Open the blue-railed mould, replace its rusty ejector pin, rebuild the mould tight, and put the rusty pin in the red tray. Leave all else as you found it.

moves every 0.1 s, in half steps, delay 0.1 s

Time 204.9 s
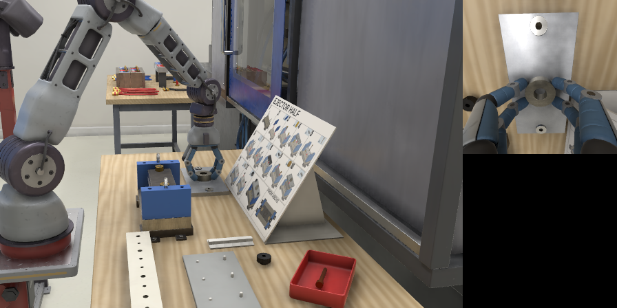C516 R482619605500600500598500520037t518473647i518527647m482527647r482473647e427495558

Rt500501500i500499499m500495500r500505500
Rt500501500i500497499m500498500r500501500
Rt500516494i500476491m500478492r500521492
Rt500529487i500459479m500461480r500539480
Ri500459479m500461479r500538480
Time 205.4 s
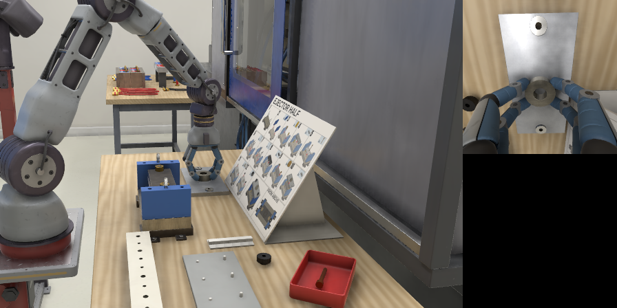C516 R482619605500600500598500520031t518477646i518524647m482523647r482478646e427495558

R500496500m500462480
R500488500t500528487i500458478m500460479r500539479
R500478500t500532484i500454473m500456474r500543474
R500466500t499535481i500451469m500453470r500547470
R500458500t499536479i500449466m500452467r500549467
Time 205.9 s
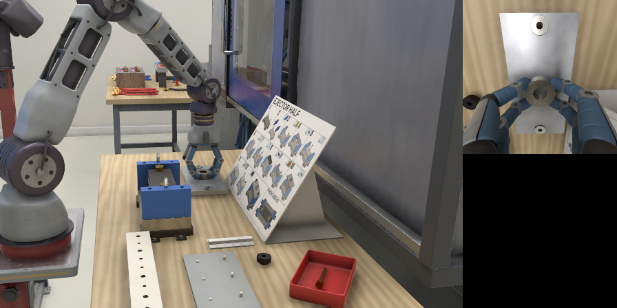C516 R482618605500600500598500520029t520478646i518523646m482522646r482478646e427495558

R500444500
R500450500t499536480
hold
hold
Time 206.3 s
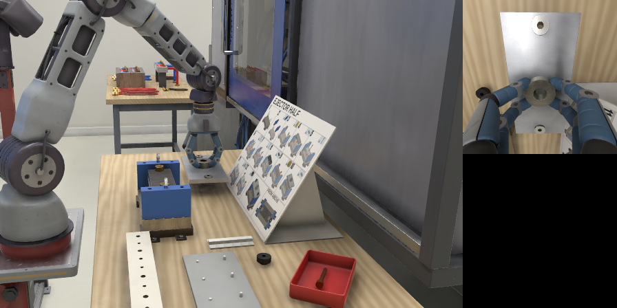C516 R482609605500600500598500520029t519478645i518523646m482522646r482479646e423492555

hold
hold
R500460500
R500424500
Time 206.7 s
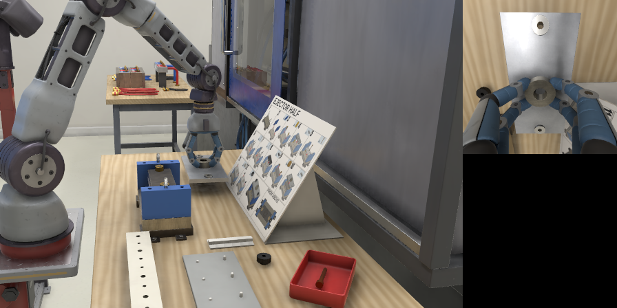C516 R482609605500600500598500520029t519478646i518523646m482522646r482479646e423492555

R500396500
R498398499
R498394499
R497396495
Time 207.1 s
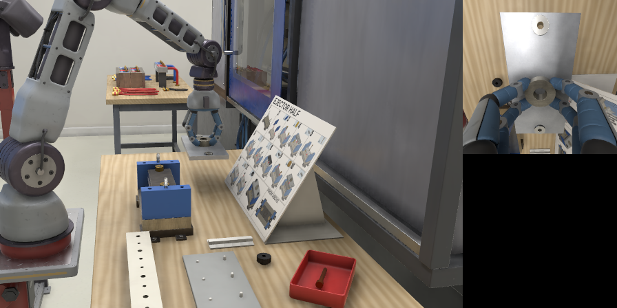C516 R482591605500600500598500520029t519478645i518523646m482522646r482479646e417489550

R491410477
R484432452
R475464428
R470488413500498500500
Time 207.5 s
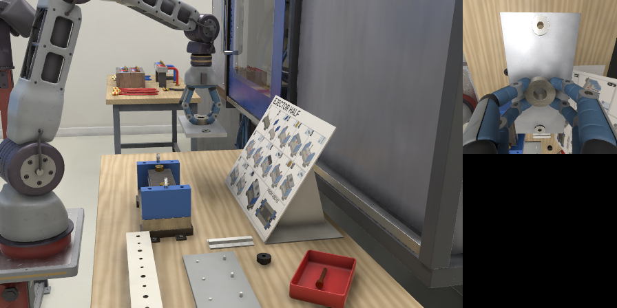C516 R480575599500600500598500520029t519478645i518523646m482522646r482479646e410485543

R468502406
R468502403
R468504403
R468502403
